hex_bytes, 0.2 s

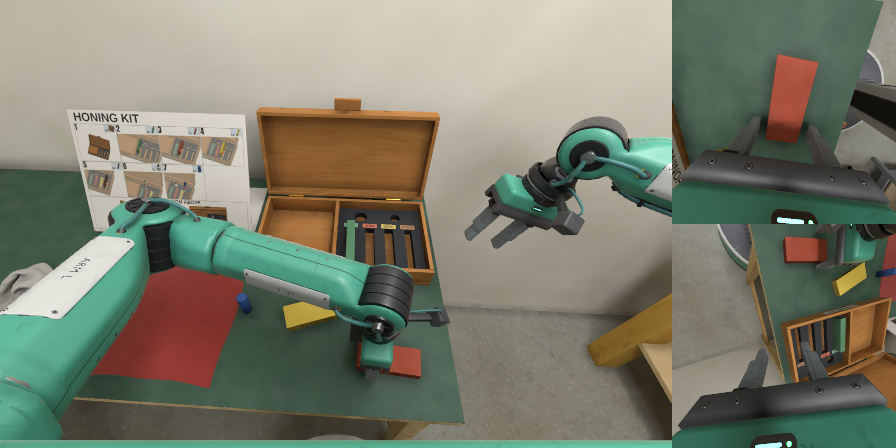R 271 445 360, -35 94 2, -94 -35 5, 49. L 68 602 209, 0 100 -1, -14 -1 -99, 68. Base. Head 0 48. Camera 1436, 0 75 66, 100 0 0

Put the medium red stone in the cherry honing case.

8008008008008008008EA7FF8038947FD80A801609800800800800800
